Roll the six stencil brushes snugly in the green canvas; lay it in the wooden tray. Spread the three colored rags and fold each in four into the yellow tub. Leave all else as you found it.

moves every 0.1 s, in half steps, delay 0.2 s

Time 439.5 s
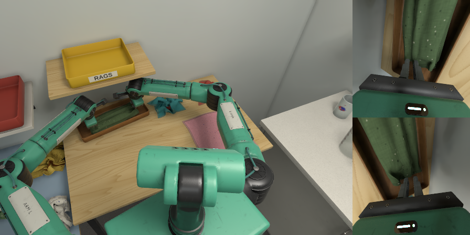C548 R446719472478590536453457577014e548664429 L396719441478590536547543423012e379658332

R482508497488500491500 L496510500486500491500
R480510497484500491500 L496512500481500489500
R486510499481500489500 L496510498481500487500
R492508498481500489500 L498506498481500487500
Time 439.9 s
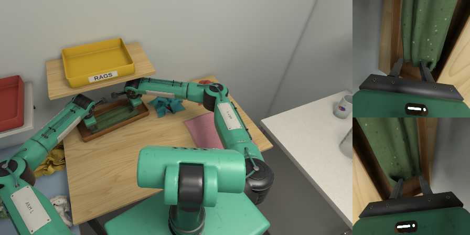C548 R443720472481593531451464579044e543665428 L395720441481593530549536421051e381659334

R494506498479500487500 L498504498479500489500
R498506498479500487500 L502504500479500489500
R498506498479500487500 L500506500481500489500
R500506498481500487500 L500504498481500489500
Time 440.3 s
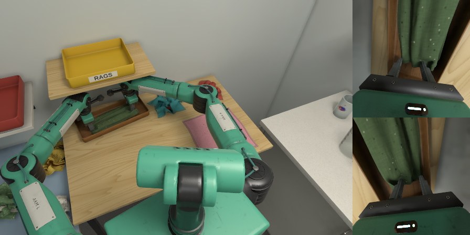C548 R441723473490598517449480584044e532665426 L394722441490598516552519416051e386661340

R500504496481500489500 L500502498481500489500
R500502498483500489500 L502500498484500491500
R502500498488500491500 L502498496488500493500
R502498494492500494500 L502498496492500494500
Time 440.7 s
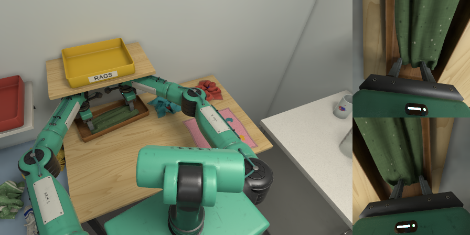C548 R440724473499600502448498585044e520666422 L394724442499600501552501415051e396663347

hold
hold
R504496498500500500500
hold
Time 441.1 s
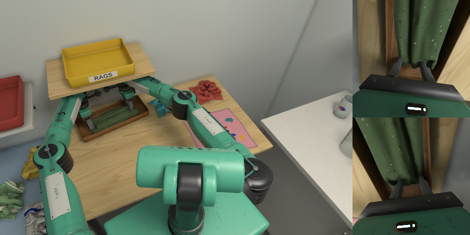C548 R440725473503600494448507585044e512666418 L395724442504600494552493415051e403664352

L500498494
hold
hold
hold
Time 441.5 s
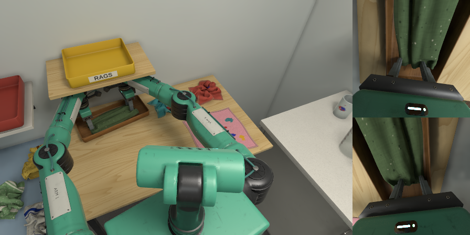C548 R440725473504600494448507585044e511665417 L394724442504600494552493415051e403664351

hold
R504498494 L502498494
R504498492 L502498492
hold
hold
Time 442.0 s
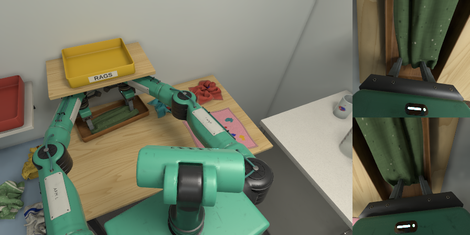C548 R440725473504600494448507585044e511665418 L394724442504600494552493415051e402664351

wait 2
R502500496 L502500494
R502502496 L502502494
R502502494 L502502496
R504502494 L502502496
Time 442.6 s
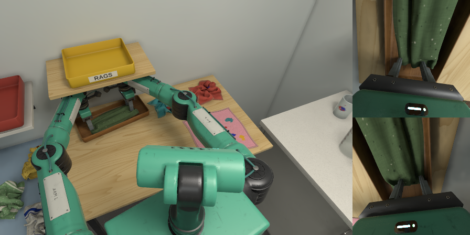C548 R440725473503600494448507585044e512666418 L394724441504600495552493415051e402664351

R504502496 L502502496
R504502496 L502502494
hold
hold
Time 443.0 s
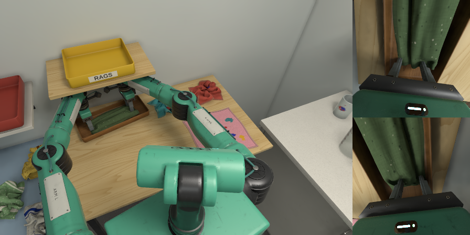C548 R440726473503600494448507585044e512666418 L394725441504600495552493415051e402664351

hold
R504498496500500500497 L502498496500500500497
R504500496 L502500496
R504500494500500500497 L504502494500500500497
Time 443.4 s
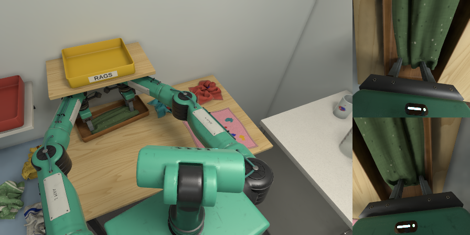C548 R440726473503600494448507585043e512666418 L394726441504600495552493415051e402664351

R504500494 L504502492
R504502494500500500497 L504502492500500500497
R504502494
R504502494500500500497 L502504494498500500497
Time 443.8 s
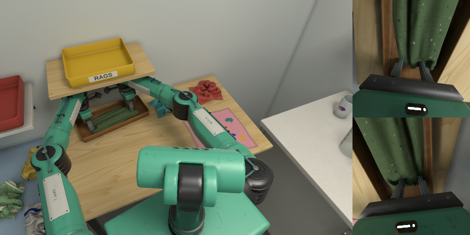C548 R440726472503600494448507585035e513666418 L395726441504600495552494415042e401665350

R504502494
R504502494500500500497 L502502492498500500497
R504502494
R504502492498500498497 L502502492500500498497
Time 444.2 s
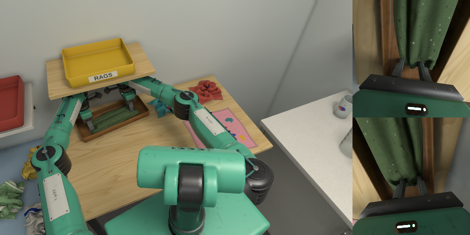C548 R440726472503600495448506585029e514667419 L395726441503600494552494415036e401665350

hold
R504502494500500500497 L502502494500500500497
R504502494 L504502494
R504502494500500500497 L504502492498498500497
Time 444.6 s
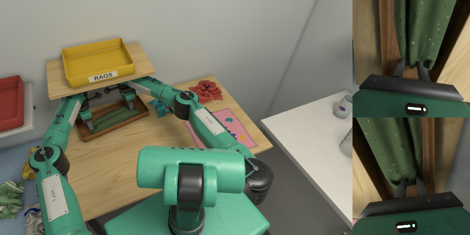C548 R441726471504600494448507585023e514667419 L395726440504600495552493415031e400665350

R504502494
R504502494500500500497 L502502494500500500497
R504502494
R504502496498502500497 L502504494500500500497
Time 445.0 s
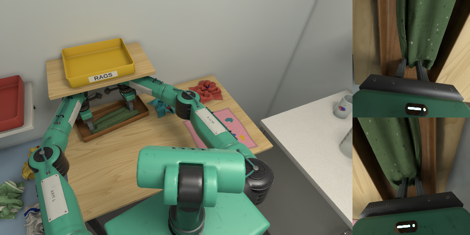C548 R441726471503600495448506585018e515667419 L395726440504600494552493415025e399665349

hold
R502502496500500498497 L500502496498500500497
hold
R502502498500500500497 L500502496500500500497
